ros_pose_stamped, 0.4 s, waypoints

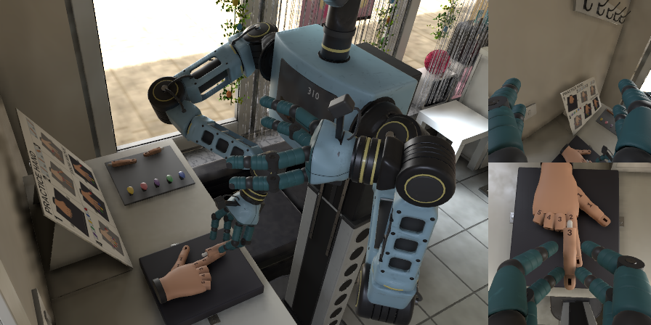R 331 37 995, 48 -1 -88, -2 -100 0, 27, tips 19 -21 132, 19 22 131, -19 14 130, -19 -14 131. L 411 232 1451, 61 -79 -10, -78 -62 11, 112, tips 19 66 131, 19 -66 131, -19 -66 131, -19 66 131. Base. Camera 695 618 1804, -44 -63 -63, -85 53 6
right_pose: {position: {x: 0.3309, y: 0.0375, z: 0.9946}, orientation: {x: 0.969, y: -0.009, z: 0.248, w: 0.001}}
right_gripper: {position: 0.0266}
right_thumb: {thumb_x: 0.0186, thumb_y: -0.0212, thumb_z: 0.1316}
right_index: {index_x: 0.0186, index_y: 0.0216, index_z: 0.1312}
right_middle: {middle_x: -0.0186, middle_y: 0.0143, middle_z: 0.1304}
right_ring: {ring_x: -0.0186, ring_y: -0.0142, ring_z: 0.1305}
left_pose: {position: {x: 0.4108, y: 0.2317, z: 1.4512}, orientation: {x: 0.682, y: -0.289, z: 0.587, w: 0.328}}
left_gripper: {position: 0.1117}
left_thumb: {thumb_x: 0.0186, thumb_y: 0.0661, thumb_z: 0.1310}
left_index: {index_x: 0.0186, index_y: -0.0662, index_z: 0.1310}
left_middle: {middle_x: -0.0186, middle_y: -0.0662, middle_z: 0.1310}
left_ring: {ring_x: -0.0186, ring_y: 0.0662, ring_z: 0.1310}
base: {forward: 0.0000, left: 0.0000, turn_left: 0.000}

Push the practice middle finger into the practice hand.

right_pose: {position: {x: 0.3183, y: 0.0587, z: 0.9572}, orientation: {x: 0.969, y: -0.017, z: 0.245, w: 0.002}}
right_gripper: {position: 0.0262}
right_middle: {middle_x: -0.0186, middle_y: 0.0067, middle_z: 0.1274}
right_ring: {ring_x: -0.0186, ring_y: -0.0060, ring_z: 0.1276}
left_pose: {position: {x: 0.4110, y: 0.2308, z: 1.4513}, orientation: {x: 0.681, y: -0.290, z: 0.587, w: 0.328}}
base: {forward: 0.0002, left: -0.0005, turn_left: 0.001}
